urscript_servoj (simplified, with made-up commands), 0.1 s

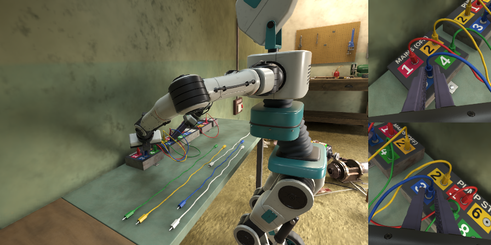R joints 86 10 -111 91 -142 43 70, 556 111 72, 56 44 -70, 64 -76 4, 19. L joints 89 73 -114 95 -61 23 -42, 557 329 74, 55 -46 -70, -64 -77 0, 13. Torso joints 330. Base. Camera -111 942 450, 55 -79 -27, -83 -56 -7
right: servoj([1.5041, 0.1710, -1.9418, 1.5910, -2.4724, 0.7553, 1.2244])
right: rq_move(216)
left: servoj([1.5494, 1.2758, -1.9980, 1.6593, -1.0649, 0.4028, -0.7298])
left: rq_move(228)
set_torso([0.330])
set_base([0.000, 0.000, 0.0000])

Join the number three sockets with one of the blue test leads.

right: servoj([1.5060, 0.1655, -1.9409, 1.5793, -2.4619, 0.7502, 1.2162])
left: servoj([1.5452, 1.2683, -2.0007, 1.6521, -1.0640, 0.4027, -0.7286])
left: rq_move(254)
set_base([0.000, 0.000, 0.0003])
